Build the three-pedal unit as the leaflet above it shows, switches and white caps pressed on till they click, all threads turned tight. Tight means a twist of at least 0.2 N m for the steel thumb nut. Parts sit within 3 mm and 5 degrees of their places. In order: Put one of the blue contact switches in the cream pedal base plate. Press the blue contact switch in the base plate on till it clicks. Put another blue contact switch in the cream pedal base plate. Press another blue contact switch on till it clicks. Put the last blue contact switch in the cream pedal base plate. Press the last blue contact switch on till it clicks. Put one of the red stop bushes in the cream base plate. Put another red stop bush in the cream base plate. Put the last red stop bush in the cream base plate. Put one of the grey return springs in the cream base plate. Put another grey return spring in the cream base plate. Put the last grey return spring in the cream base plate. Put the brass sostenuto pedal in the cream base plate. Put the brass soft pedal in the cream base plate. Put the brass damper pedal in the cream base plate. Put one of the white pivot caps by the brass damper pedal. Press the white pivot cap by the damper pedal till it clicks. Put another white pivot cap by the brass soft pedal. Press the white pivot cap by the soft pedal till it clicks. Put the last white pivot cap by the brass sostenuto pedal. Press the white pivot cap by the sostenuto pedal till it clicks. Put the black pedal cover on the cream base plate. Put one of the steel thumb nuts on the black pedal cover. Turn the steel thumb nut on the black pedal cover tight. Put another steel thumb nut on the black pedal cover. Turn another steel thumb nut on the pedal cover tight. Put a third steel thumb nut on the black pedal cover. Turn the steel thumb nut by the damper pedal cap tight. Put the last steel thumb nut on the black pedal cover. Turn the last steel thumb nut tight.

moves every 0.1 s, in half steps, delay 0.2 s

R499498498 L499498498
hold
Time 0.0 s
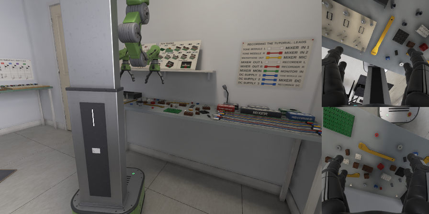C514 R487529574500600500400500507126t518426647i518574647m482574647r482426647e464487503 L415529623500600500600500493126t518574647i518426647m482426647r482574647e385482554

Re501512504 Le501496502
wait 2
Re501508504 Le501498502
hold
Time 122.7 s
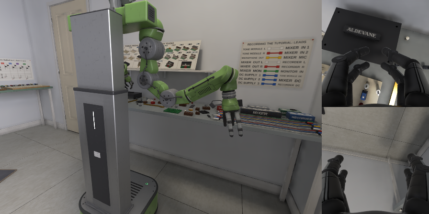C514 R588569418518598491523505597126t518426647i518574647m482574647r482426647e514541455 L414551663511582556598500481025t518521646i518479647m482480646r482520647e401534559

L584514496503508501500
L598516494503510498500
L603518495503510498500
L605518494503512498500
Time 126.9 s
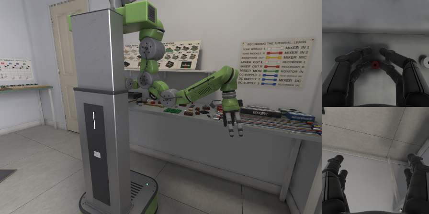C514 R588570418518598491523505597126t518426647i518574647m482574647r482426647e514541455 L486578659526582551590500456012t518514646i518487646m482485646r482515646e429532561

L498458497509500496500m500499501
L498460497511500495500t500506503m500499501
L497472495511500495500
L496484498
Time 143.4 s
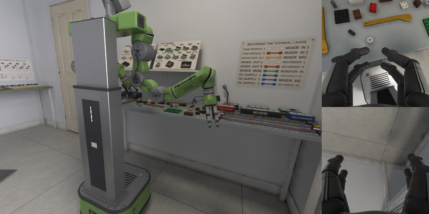C514 R572570445518598491522505597126t518426647i518574647m482574647r482426647e502541482 L445554559537582543576500435024t518520647i518480646m482480647r482520646e360543541

B524449500
B522453500
B520457501
B517462500
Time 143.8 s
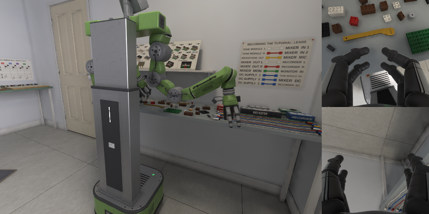C514 R602570445518598491522505597126t518426647i518574647m482574647r482426647e528541482 L475554560537582543576500435024t518520647i518480646m482480647r482520646e386543541

B515468500
B513473500
B510478500
B507484500
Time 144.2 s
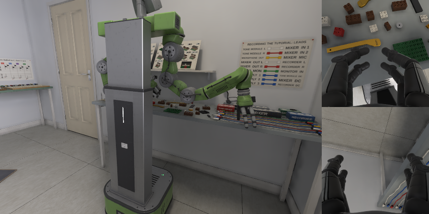C514 R621570445518598491522505597126t518426647i518574647m482574647r482426647e547541482 L493554559537582544576500435024t518520647i518480646m482480647r482520646e404543541

B505490500
hold
hold
hold
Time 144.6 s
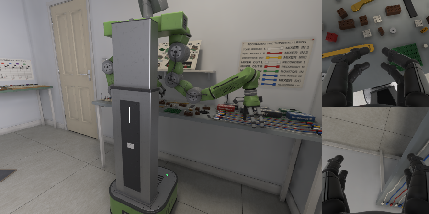C514 R629570445518598491522505597126t518426647i518574647m482574647r482426647e555541482 L501554560537582544576500435024t518520647i518480646m482480647r482520646e412543541

L506500505t500502500i500499500m500498500r500502500
L518502512
L534504525502500499500m500499500
L547506538i500499500
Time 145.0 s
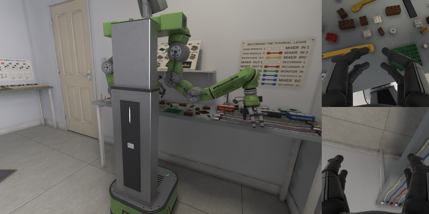C514 R628569445518598491522505597126t518426647i518574647m482574647r482426647e555541482 L502554560538582544576500435024t518520647i518480646m482480647r482520647e414543541

L561508548502500499500
L573508557502500496500
L579508563
L582510563503502498500
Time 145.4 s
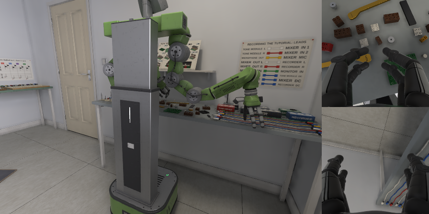C514 R629570445518598491522505597126t518426647i518574647m482574647r482426647e555541482 L512555567538581544576500435027t518522647i518479647m482478647r482522647e424546537

L582510563505502497500
L582508563504500495500
L580508561
L580508561502500496500
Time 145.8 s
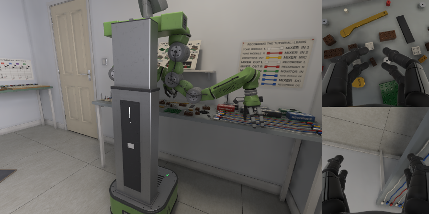C514 R629570445518598491522505597126t518426647i518574647m482574647r482426647e555541482 L530558580539580546575501434027t518522647i518478647m482479647r482522647e442549538

L582508563504502495500
L582510563504502495500
L580510561
L579508560504500495500
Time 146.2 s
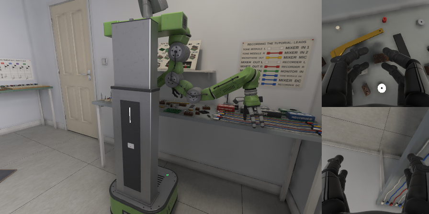C514 R629569445518598491522505597126t518426647i518574647m482574647r482426647e555541482 L548560594540579547576500435027t518522647i518478647m482479647r482522647e458548544

L575508558505500494500
L569508552507502493500
L562506545510502490500
L556506539513500487500
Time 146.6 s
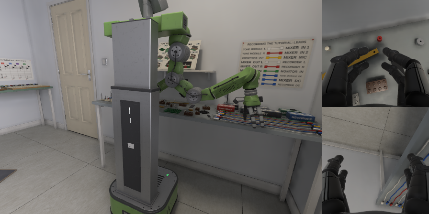C514 R629570445518598491522505597126t518426647i518574647m482574647r482426647e555541482 L566562607542577549576500435027t518522647i518478647m482479647r482522647e473544551

L553506539513500487500
L549508537512502489500
L540514531504502495500
L529518521497500499500
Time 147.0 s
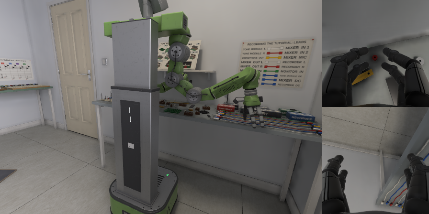C514 R629569445518598491522505597126t518426647i518574647m482574647r482426647e555541482 L579563616547570554576500435027t518522647i518478647m482479647r482522647e481541555

L517518510495500503500
L505516504492502506500
L498512501492502506500
L497506499492500506500
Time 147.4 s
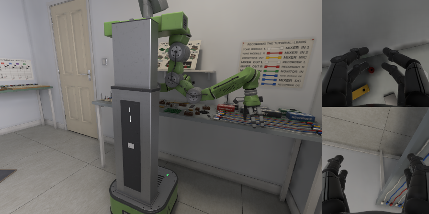C514 R629570445518598491522505597126t518426647i518574647m482574647r482426647e555541482 L586567622547570554575500434027t518522647i518478647m482479647r482522647e487538558

hold
hold
hold
hold
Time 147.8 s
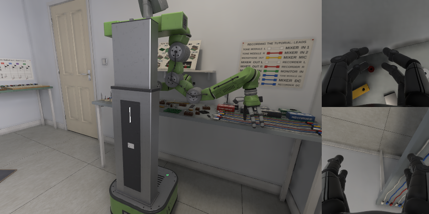C514 R629569445518598491522505597126t518426647i518574647m482574647r482426647e555541482 L586569622544575550575500434027t518522647i518478647m482479647r482522647e489536560

L499496498
hold
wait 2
L494496499500504500500
L490496500500510500500
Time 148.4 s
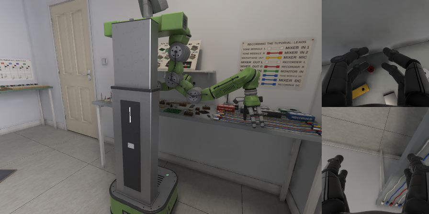C514 R629570445518598491522505597126t518426647i518574647m482574647r482426647e555541482 L586569622544575550575499434027t518522647i518478647m482479647r482522647e489536560

L486498500502518499500
L483502500500522500500
L487510502493518507500
L492522503488512515500
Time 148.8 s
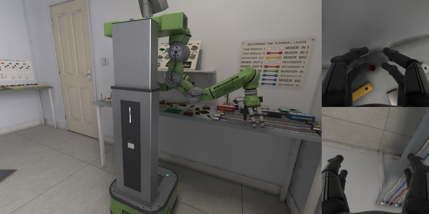C514 R629570445518598491522505597126t518426647i518574647m482574647r482426647e555541482 L585569621549574546569500427027t518522647i518478647m482479647r482522647e486537560

L497532502490506514500
L498534501493502507500
L497526499495500503500
L496514498498500501500
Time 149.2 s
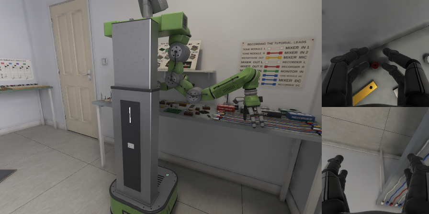C514 R629570445518598491522505597126t518426647i518574647m482574647r482426647e555541482 L584574622546581538563501422027t518522647i518478647m482479647r482522647e487535563

L498506497
hold
hold
Lt500497500i500503500m500503500r500497500
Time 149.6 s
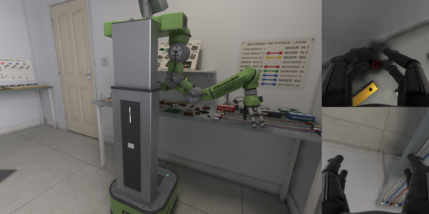C514 R629569445518598491522505597126t518426647i518574647m482574647r482426647e555541482 L584578622544582536563500422027t518522647i518478647m482479647r482522647e488535564

Lt500495500i500505500m500506500r500495500
Lt500495500
Lt500495500i500505500m500505500r500495500
L497498499t500497499i500504499m500505498r500496499
Lt500493497i500511496m500511495r500489496
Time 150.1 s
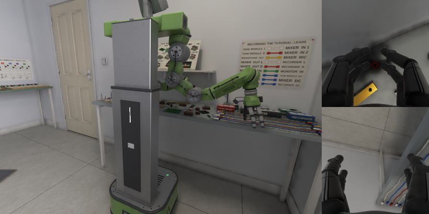C514 R629570445518598491522505597126t518426647i518574647m482574647r482426647e555541482 L584578622544582536563500422018t518517647i518483647m482484647r482518647e488535564

Lt500489495i500517493m500518492r500482493
L497492499t500488495i500517492m500519491r500480491
L497482499m500519492r500480491
L497472499502500496500t500507504i500490505m500498502r500500501
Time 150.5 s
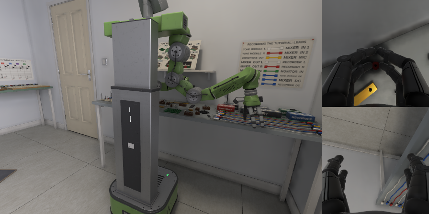C514 R629570445518598491522505597126t518426647i518574647m482574647r482426647e555541482 L584578622544582536563500422000t518508643i518495642m482487645r482515646e488535564

L496464498505500494500i500490505
L495464496511500488500t500506503
L495466496513500484500
L495476496510500486500r500498500
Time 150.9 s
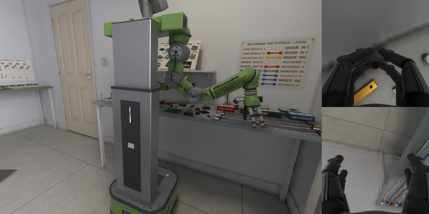C514 R629570445518598491522505597126t518426647i518574647m482574647r482426647e555541482 L584572622547579538563500422009t518513646i518488646m482485647r482516647e487536563

L496484498508500490500
L497492499
Lr500498499
Lm500502499r500497499
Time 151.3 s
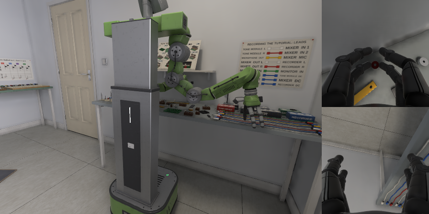C514 R629569445518598491522505597126t518426647i518574647m482574647r482426647e555541482 L583567621554572543563500422012t518514647i518486647m482484647r482516647e482539560

hold
hold
hold
L497496499503500498500r500497499
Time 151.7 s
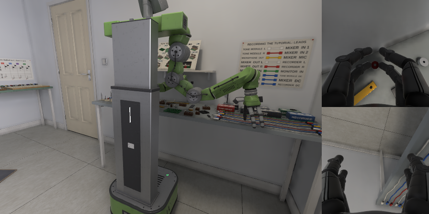C514 R629570445518598491522505597126t518426647i518574647m482574647r482426647e555541482 L583567621554572543563500422012t518514647i518486647m482484647r482515647e482540560

L496490498507500493500m500503499
L495474496512500485500
L492456496517500479500
L492444496519500478500r500497498
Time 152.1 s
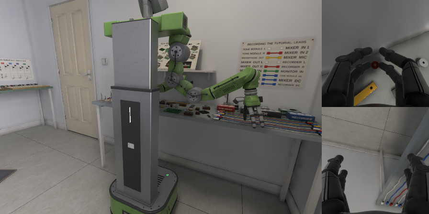C514 R629570445518598491522505597126t518426647i518574647m482574647r482426647e555541482 L583566621557568546563500422012t518514647i518486647m482484647r482515647e481541559

L494444495517500479500m500503499
L495456496513500484500
L496472498508500490500m500504499
L499486498
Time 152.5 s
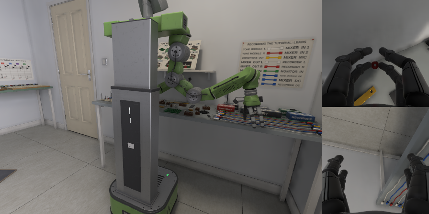C514 R629569445518598491522505597126t518426647i518574647m482574647r482426647e555541482 L582554621566553553563500422012t518514647i518486647m482484647r482515646e475545556

hold
L497498499
Lm500504498
hold
hold
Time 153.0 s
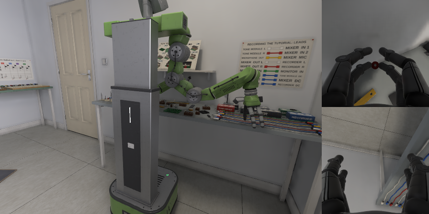C514 R629570445518598491522505597126t518426647i518574647m482574647r482426647e555541482 L582552621568550554563500422012t518514647i518486647m482485647r482515646e474545555

hold
Lr500496500
Lm500504499 B500501500
B498505500
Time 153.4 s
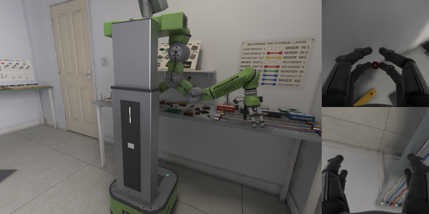C514 R629570445518598491522505597126t518426647i518574647m482574647r482426647e555541482 L582552621568550554563500422012t518514647i518486647m482486646r482515646e474545555

Lr500495499 B495511500
B491518500
Lr500495498 B488523500
Lm500504500 B486529500
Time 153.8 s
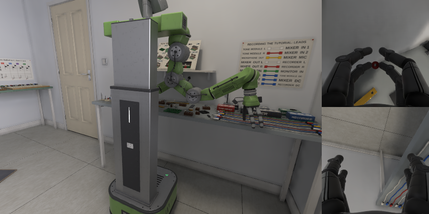C514 R627570445518598491522505597126t518426647i518574647m482574647r482426647e553541483 L581552621567550554563500422012t518514647i518486647m482486646r482515647e471545555

B484534500
Lm500504499 B482539500
B480543500
B478547500
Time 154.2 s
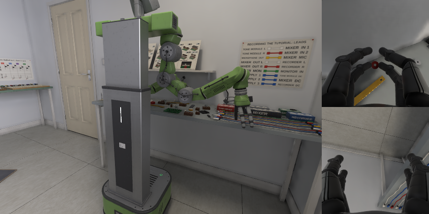C514 R613570445518598491522505597126t518426647i518574647m482574647r482426647e539541482 L567552620568550554563500422012t518514647i518486647m482485647r482514647e458545555

Lr500495498 B475551500
B473555500
Lm500505498 B472559500
B471561500
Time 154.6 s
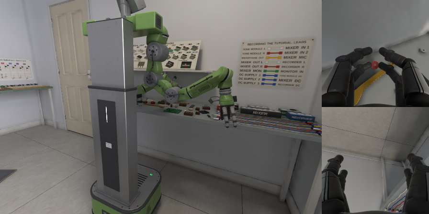C514 R591570445518598491522505597126t518426647i518574647m482574647r482426647e517541482 L545552620567550554563500422012t518514647i518486647m482485647r482515647e436545554

B470563500
B470565500
B469567500
Lm500505498 B468567500
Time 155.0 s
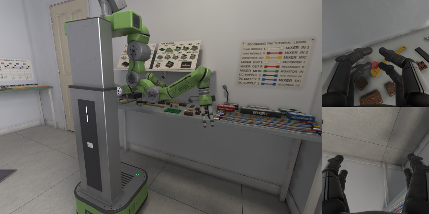C514 R562569444518598491522505597126t518426647i518574647m482574647r482426647e488541482 L516552620568550554563500422012t518514647i518486647m482485647r482515647e407545554

B468567500
B468567500
B469566500
Lr500495498 B469564500
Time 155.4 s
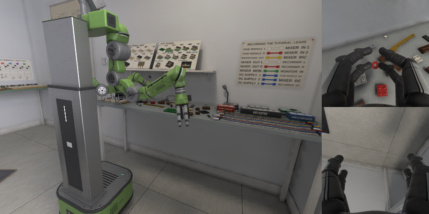C514 R530569444518598491522505597126t518426647i518574647m482574647r482426647e457541482 L484552620568550554563500422012t518514647i518486647m482485647r482515647e375545554

B470562500
B471560500
B473558500
B474555500
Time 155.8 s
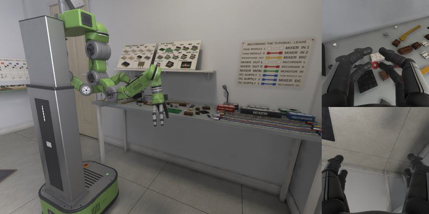C514 R500569444518598491522505597126t518426647i518574647m482574647r482426647e426541481 L453552619568550554563500422012t518514647i518486647m482485647r482515647e345545554

B476550500
B478546500
B481542500
B483538500
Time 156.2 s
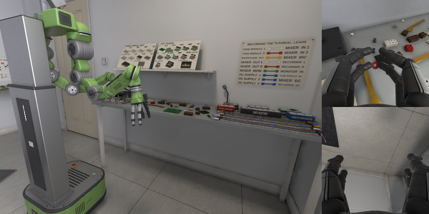C514 R473569443518598491522505597126t518426647i518574647m482574647r482426647e400541481 L427552619568550554563500422012t518514647i518486647m482485647r482515647e319545553

B485533500
B487527500
B489521500
B492516500
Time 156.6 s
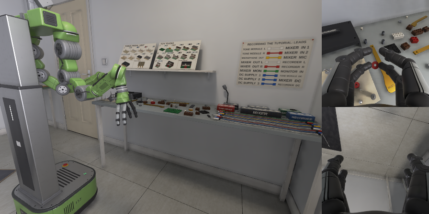C514 R455569444518598491522505597126t518426647i518574647m482574647r482426647e382541481 L408552619568550554563500422012t518514647i518486647m482485647r482515647e300545553

B495510500
hold
hold
hold
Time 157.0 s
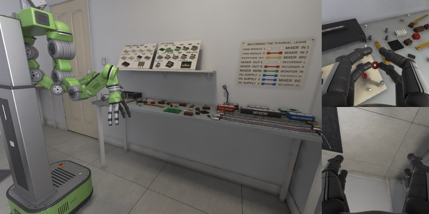C514 R447569443518598491522505597126t518426647i518574647m482574647r482426647e373541481 L400552619568550554563500422012t518514647i518486647m482485647r482515647e292545553

hold
Lr500495497
hold
Lm500506498r500495498
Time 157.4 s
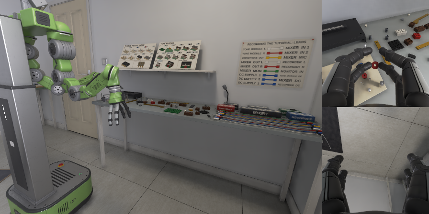C514 R447570443518598491522505597126t518426647i518574647m482574647r482426647e373541481 L401552619567550554563500422012t518514647i518486647m482485647r482515647e292545553

hold
hold
L491502504498498504500
L479508512493496507500
